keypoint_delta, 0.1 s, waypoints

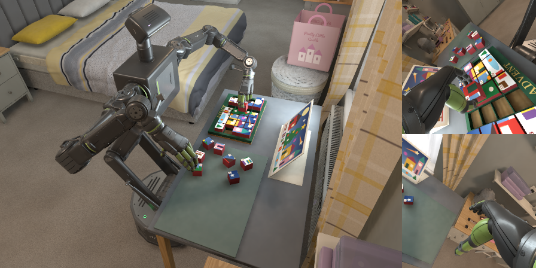R -102 732 674, 0 100 -1, 93 0 -36, 96, tips 15 -12 123, 21 106 124, 4 106 125, -13 107 122, -28 104 102. L 194 1031 1358, 4 100 -8, 34 7 94, 41, tips 15 -19 124, 24 -75 126, 6 -75 125, -10 -42 56, -22 -42 51. Base. Camera 1909, -3 68 73, 100 4 0

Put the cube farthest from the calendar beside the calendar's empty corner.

R500500499500499502500501502t500500500 L511500607492498493504502519t501485498i499508499m500507498r500500500l501501501 B500500500
